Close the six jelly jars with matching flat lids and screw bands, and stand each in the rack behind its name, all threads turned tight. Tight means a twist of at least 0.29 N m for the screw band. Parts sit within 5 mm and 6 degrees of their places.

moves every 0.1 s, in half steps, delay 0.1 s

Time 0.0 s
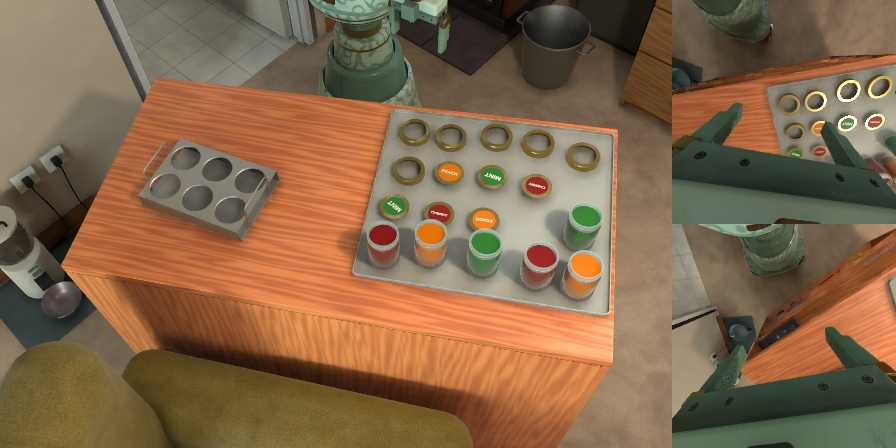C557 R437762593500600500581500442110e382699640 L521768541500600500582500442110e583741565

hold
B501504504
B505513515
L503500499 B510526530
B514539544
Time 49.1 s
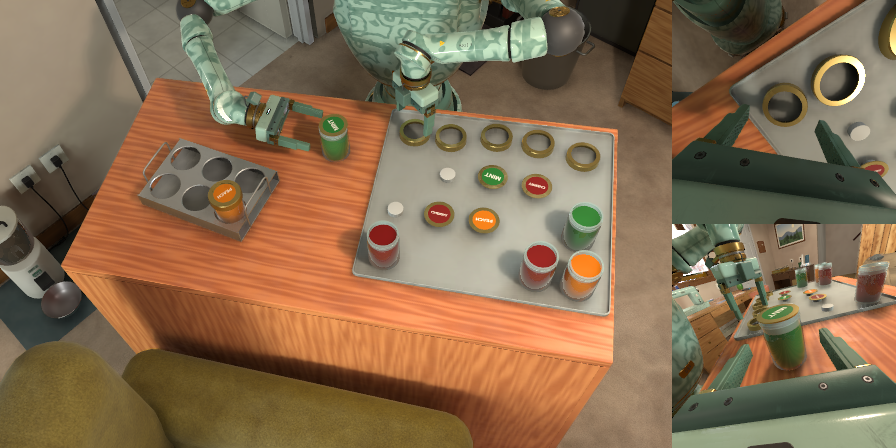C557 R460811515595514474474500404094e384783595 L519815523500600499560500420092e589747516

hold
L500500500
hold
hold
L502508501
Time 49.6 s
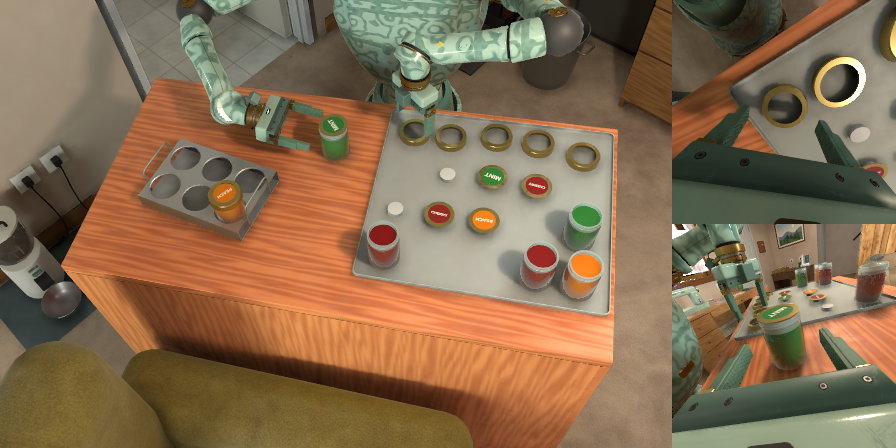C557 R460811515595514474474500404094e384783595 L519815523500600500560500420092e589747516

L501520503
L501532503
L502536501
L502532501
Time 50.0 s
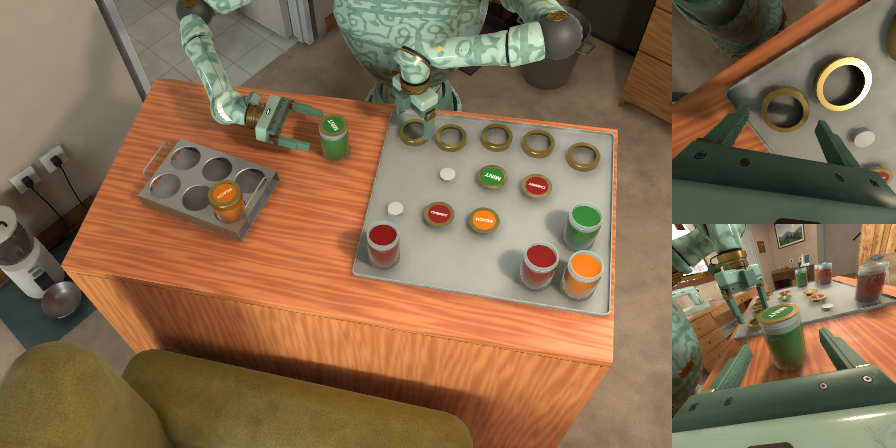C557 R460811515595514474474500404094e384783595 L519819523500600500560500420092e588749515

L501524503
L499514502
L500506500500500500472
hold
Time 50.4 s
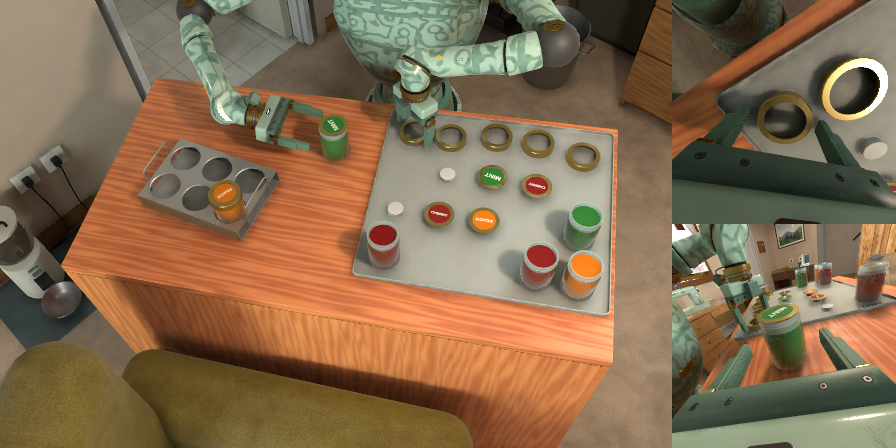C557 R460811515595514474474500404094e384783595 L519825523500600500559500420092e588753514

hold
hold
R504500502 L501496503
R516508498 L499480502
R531514494500500500496 L498460499500496500500
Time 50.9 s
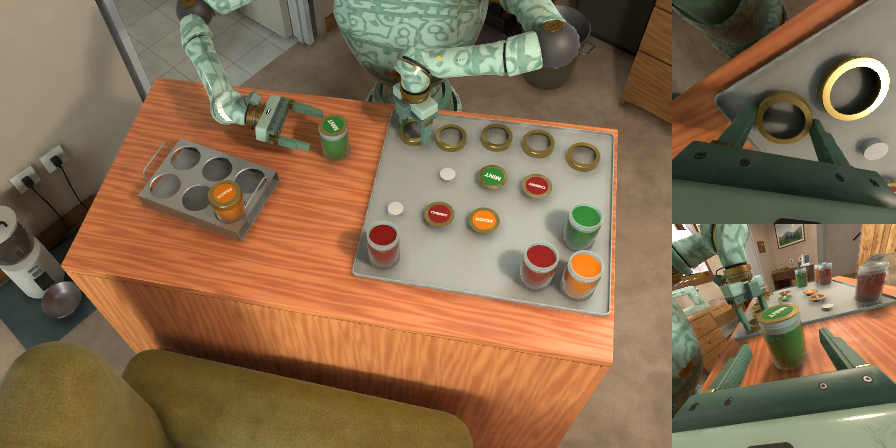C557 R461811515595514474474500404094e384783595 L519825523500600500559500420074e588753514

R545520492 L490436498500488500500
R552520490500500500497 L479420497500476500500
R543516491 L457416494500454500500
R532510492 L436422491500432500500
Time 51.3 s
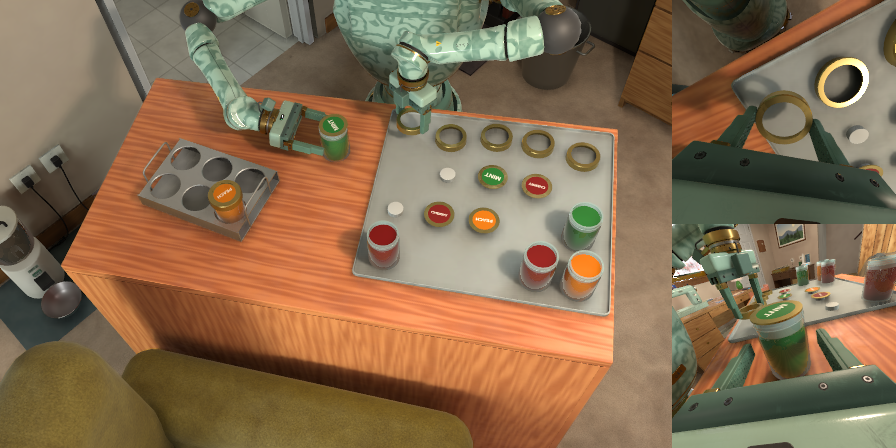C557 R469815513596514474474500404087e386786590 L517812522500600500567500426074e587744517

R515504496 L420442489500416500500
R506500501500500500469 L410460486502406501500
R502500501 L406476485500400500500
L406488485499398502500e399482530
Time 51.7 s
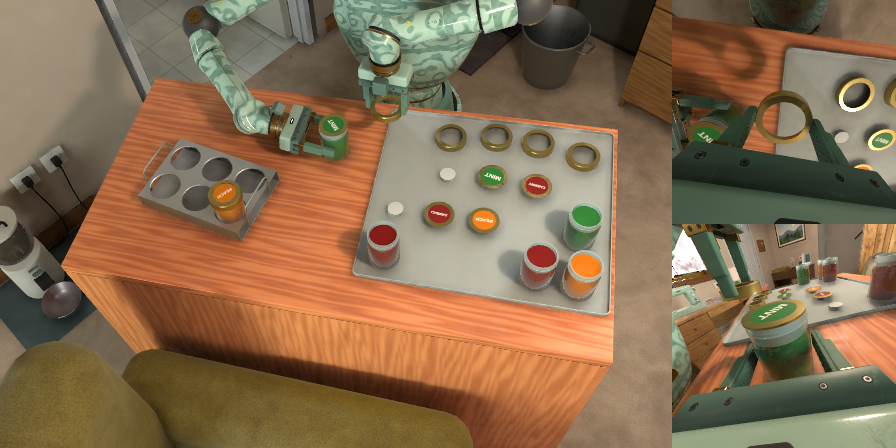C557 R474817512596514474474500404067e388788588 L500799520501600500597499478074e570730523

L408496486499400502500e414512517
L411498483499402502500e416526513
L423500486499416502500e421520520
Re500492496 L439500490497432501500e437522518
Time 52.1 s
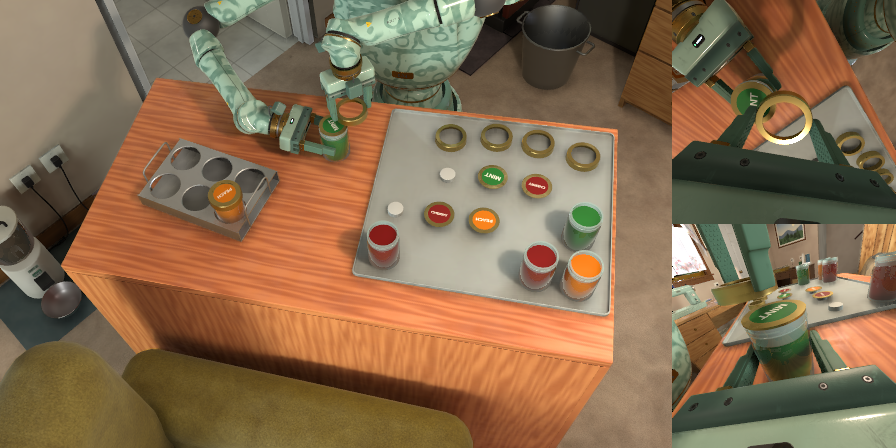C557 R474817512596514474474500404067e388788588 L480797516500600500586499551074e549730528

L457500494498452499500e458522512
L474502495500470500500e474512510
L488500497499486502500
hold
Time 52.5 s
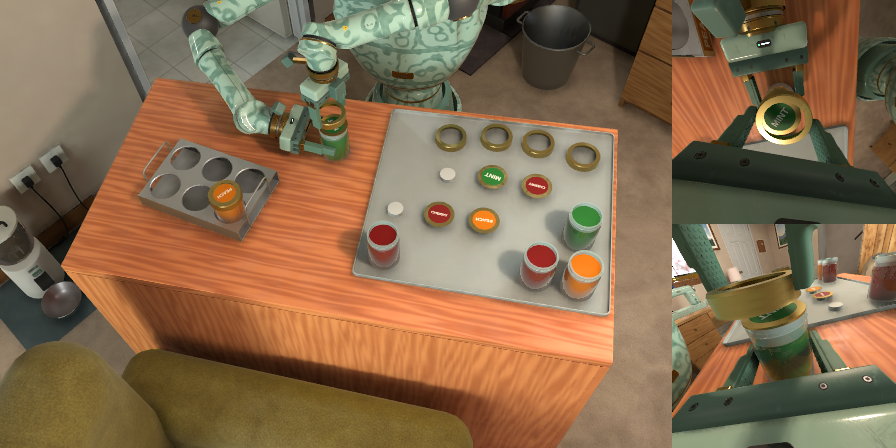C557 R474817512596514474474500404067e387787587 L470797514500600500560500580074e538733532

L502500501
hold
L503500499
L510508493
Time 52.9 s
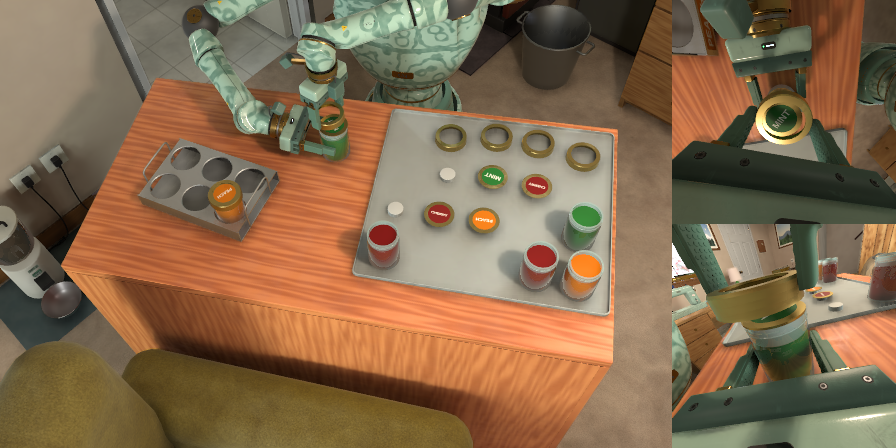C557 R474817512596514474474500404067e387787587 L469797514500600499559501581074e538733532

L516516488
L516520489
L508522497
L503520499
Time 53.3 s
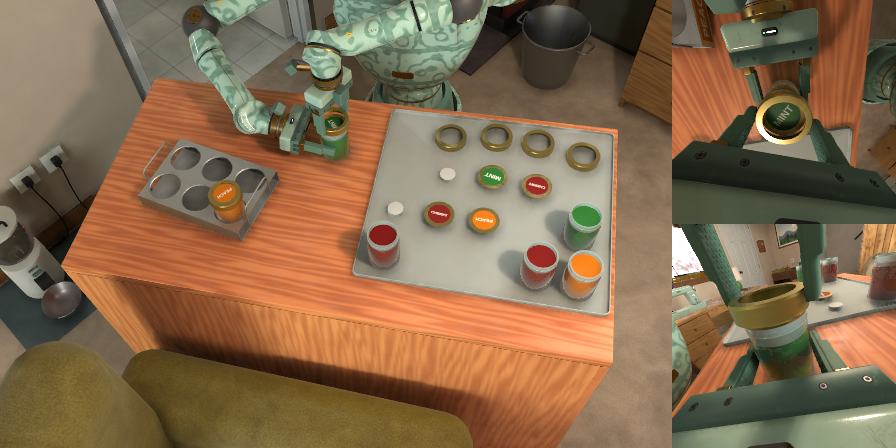C557 R474817512596514474474500404067e387787587 L472801512500600500559501581074e540734530

L502518501500504500500
L502512501501528498500
R499498502502498501500 L504504502502554496500
R499498502 L504504502501580498500e506538476
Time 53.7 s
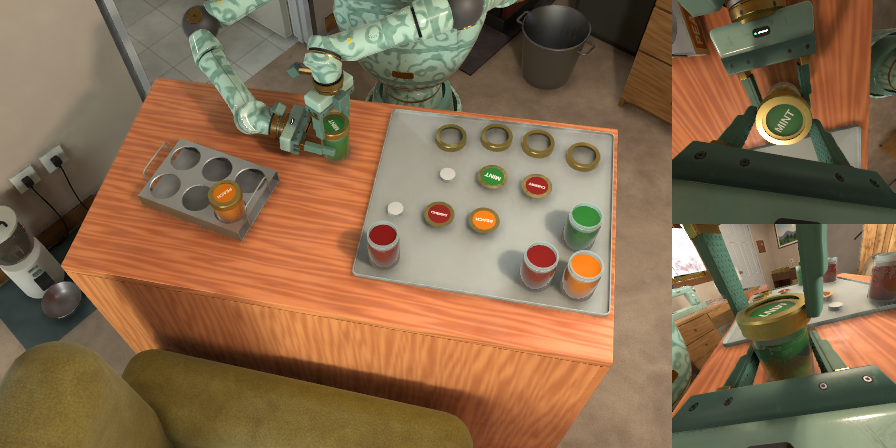C557 R474817512596513474474500404066e388787587 L472803512499600499570501572074e541737529

R499498502499496502500 L504504500500598500500
L504504500500606500500
R499498502500496500500 L505504498500606500500
L503504497500608500500
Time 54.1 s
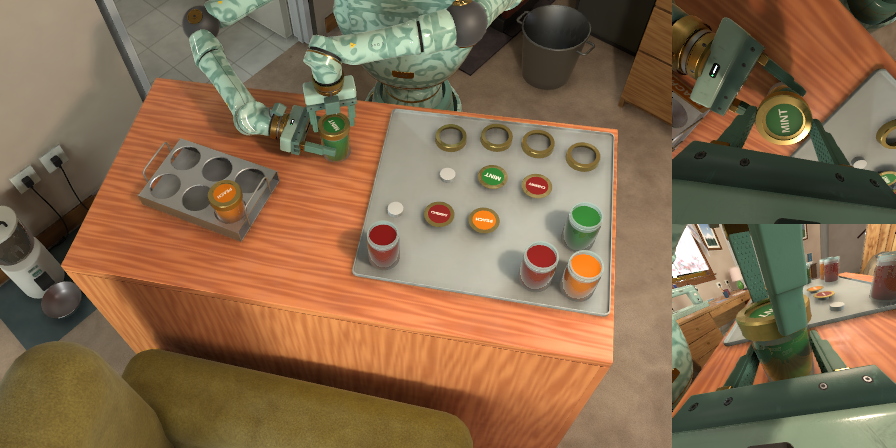C557 R474817512596514476475500403066e388787586 L472804512499600500600501507074e543744524

L503504497500608500500
R498498504499496502500 L503504497500608500500
L502504496500608500500
R498498504500496500500 L502504496499606502500
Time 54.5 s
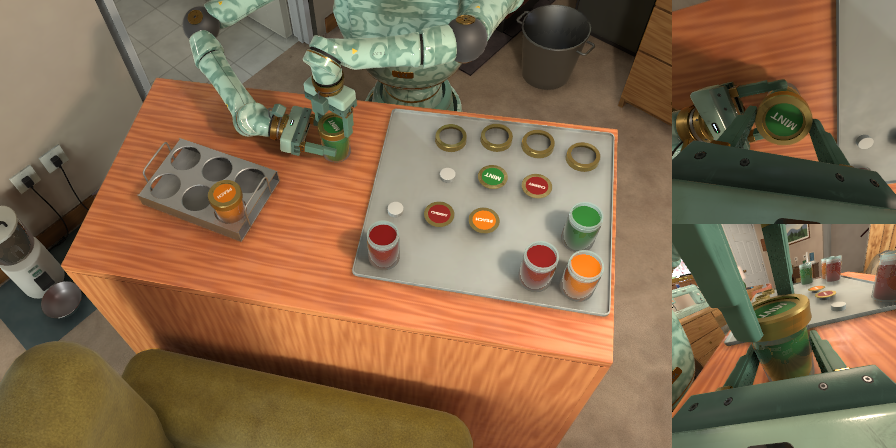C557 R474817512596514477477501403066e388787586 L472804512500600500574500433074e543752521

L501504498499606502500e497546492
R500498504497496501500 L501504498499608502500
L501504498500608500500
R500498504499496502500 L501504498500608500500
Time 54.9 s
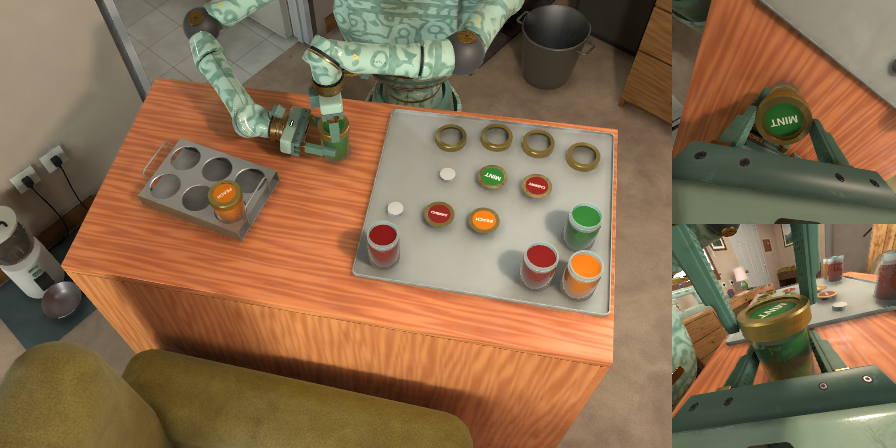C557 R474817512597513479478501402066e388787585 L472804511500600500503500400074e542761520

R500498504499494502500 L501504498500608500500
L501504498502608501500
R500498504499496502500 L500504500502608501500
L500504500500608500500
